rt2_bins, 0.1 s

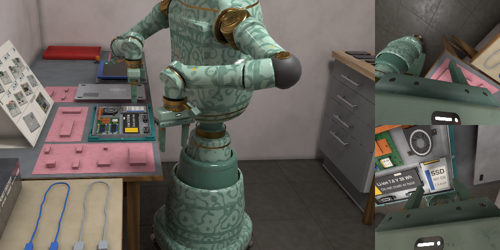R 285 -141 872, -1 0 -100, -34 -94 1, 73. L 349 360 895, 0 -1 -100, 100 0 0, 60. Base. Camera 843 1356 1446, -44 -81 -40, -89 46 5

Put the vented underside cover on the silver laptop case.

0 128 128 128 128 128 128 85 128 128 128 128 128 128 117 128 129 122
